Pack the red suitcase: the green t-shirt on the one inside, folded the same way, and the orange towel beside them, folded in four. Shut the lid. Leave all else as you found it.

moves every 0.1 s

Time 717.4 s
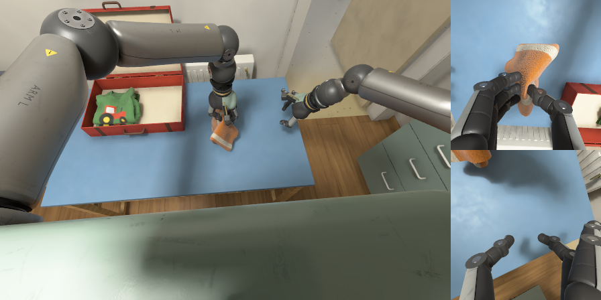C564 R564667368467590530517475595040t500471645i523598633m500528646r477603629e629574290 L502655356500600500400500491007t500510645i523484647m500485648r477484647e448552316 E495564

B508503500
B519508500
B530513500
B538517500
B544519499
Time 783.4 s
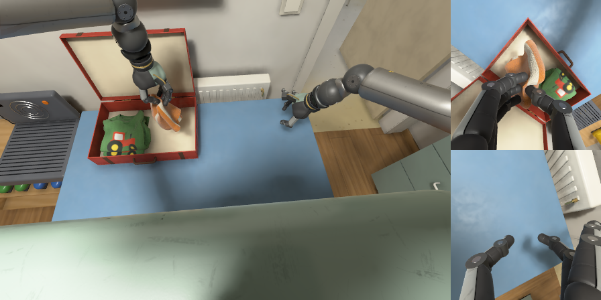C564 R565666368468590530517475595040t500471645i523598633m500528646r477603629e629574290 L449633359500600501429500430005t500508643i523494646m500485647r477486645e406534305 E495564

Le503496501
L499498499500499500500
hold
hold
hold
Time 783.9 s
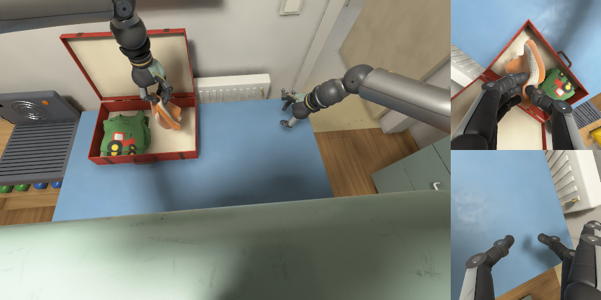C564 R565667368468590530517475595040t500471645i523598633m500528646r477603629e629574290 L449631359500600500430500429005t500508643i523494646m500485647r477486645e406533305 E495564

hold
hold
Lt500495498i500496500r500496502
hold
Li500496499
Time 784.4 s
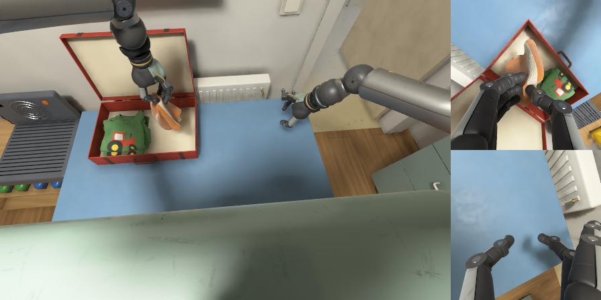C564 R565667368467590530517475595040t500471645i523598633m500528646r477603629e629574290 L449631359500600500430500429005t500508644i523492646m500486647r477484646e406533305 E495564

Li500495500
Li500494500
Li500493501
hold
hold
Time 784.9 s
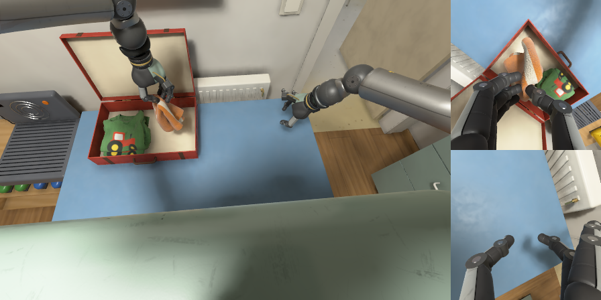C564 R565667368468590530517475595040t500471645i523598633m500528646r477603629e629574290 L449631359500600500430500429004t500508644i523483646m500486647r477482647e406533305 E495564

Li500499500
hold
hold
hold
hold
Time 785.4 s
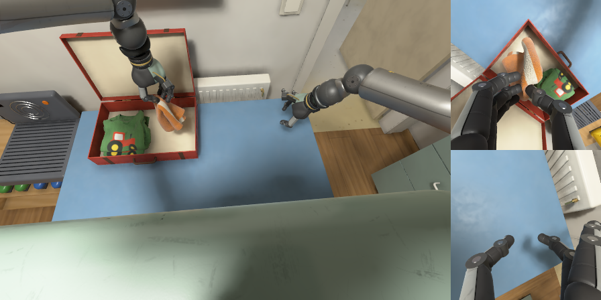C564 R565667368468590530517475595040t500471645i523598633m500528646r477603629e629574290 L449631359500600500430500429004t500508644i523482647m500486647r477482647e406533305 E495564

hold
hold
hold
hold
hold
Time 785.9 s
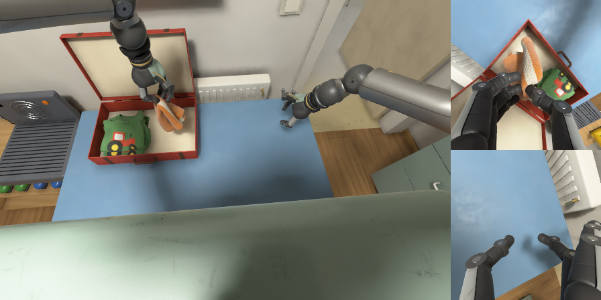C564 R565667368468590530517475595040t500471645i523598633m500528646r477603629e629574290 L449631359500600500430500429004t500508644i523482647m500486647r477482647e406533305 E495564

hold
hold
hold
hold
hold
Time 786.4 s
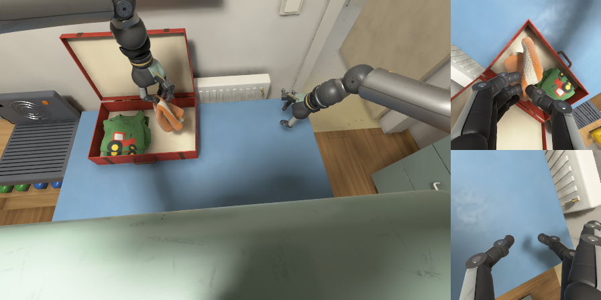C564 R565667368468590530517475595040t500471645i523598633m500528646r477603629e629574290 L449631359500600500430500429004t500508644i523482647m500486647r477482647e406533305 E495564

hold
hold
hold
hold
hold
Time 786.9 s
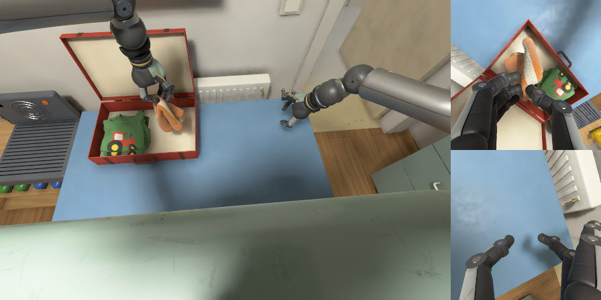C564 R565667368468590530517475595040t500471645i523598633m500528646r477603629e629574290 L449631359500600500430500429004t500508644i523482647m500486647r477482647e406533305 E495564

hold
hold
hold
hold
hold
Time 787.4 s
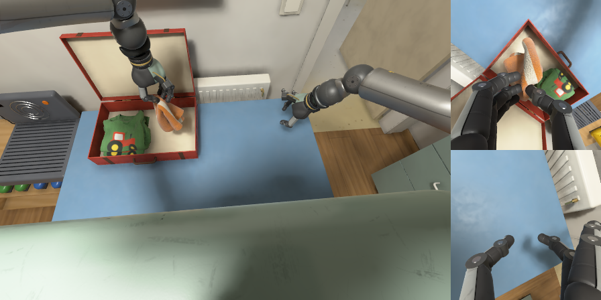C564 R565667368468590530517475595040t500471645i523598633m500528646r477603629e629574290 L449631359500600500430500429004t500508644i523482647m500486647r477482647e406533305 E495564

hold
hold
hold
hold
hold
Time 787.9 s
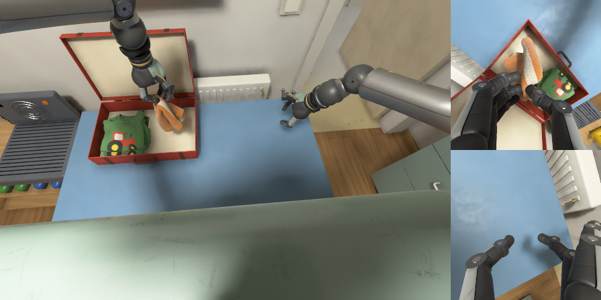C564 R565667368467590530517475595040t500471645i523598633m500528646r477603629e629574290 L449631359500600500430500429004t500508644i523482647m500486647r477482647e406533305 E495564

hold
hold
hold
hold
hold
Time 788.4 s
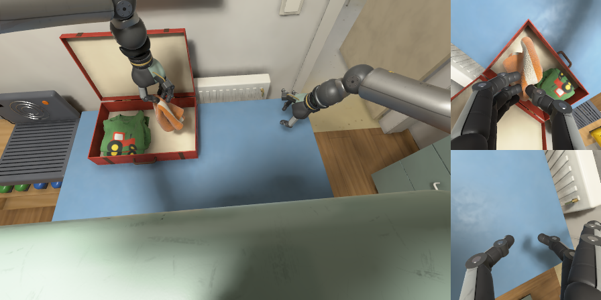C564 R565667368467590530517475595040t500471645i523598633m500528646r477603629e629574290 L449631359500600500430500429004t500508644i523482647m500486647r477482647e406533305 E495564

hold
hold
hold
hold
hold
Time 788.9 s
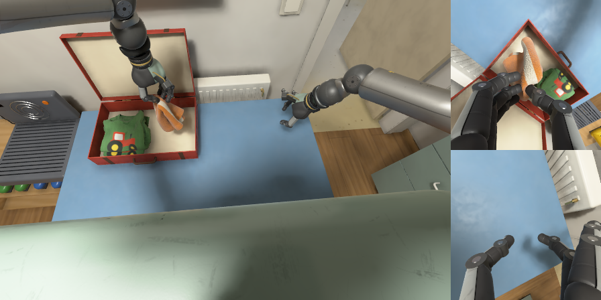C564 R565667368468590530517475595040t500471645i523598633m500528646r477603629e629574290 L449631359500600500430500429004t500508644i523482647m500486647r477482647e406533305 E495564

hold
hold
hold
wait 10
Rt500499500i500504497
Rt500493502i500501500m500506502r500496504
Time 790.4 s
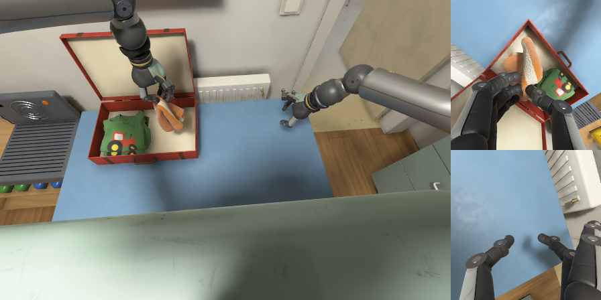C564 R565667368467590530517475595040t500471645i523598633m500528646r477603629e629574290 L449631359500600500430500429004t500508644i523482647m500486647r477482647e406533305 E495564

Rt500478505i500491506m500518504r500487510
Rt500464502i500481512m500534502r500481513
Rt500464499i500483511m500535499r500476514
Rt500471495i500486506r500482509
Rt500482496m500516497
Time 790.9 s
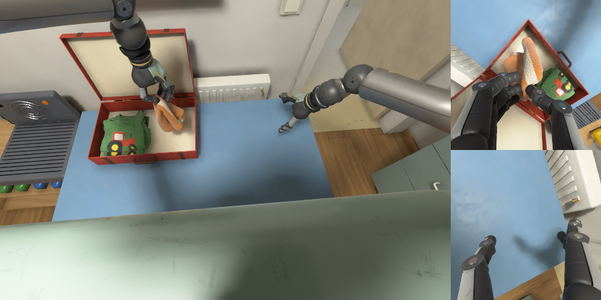C564 R565667368468590530517475595115t500433648i523578647m500566649r477578645e629574290 L449631359500600500430500429004t500508644i523482647m500486647r477482647e406533305 E495564

Rm500508498
Rt500496499i500500499
hold
hold
R498496497500501502500t500502500i500498500m500499500r500498500 L501495498500499500500
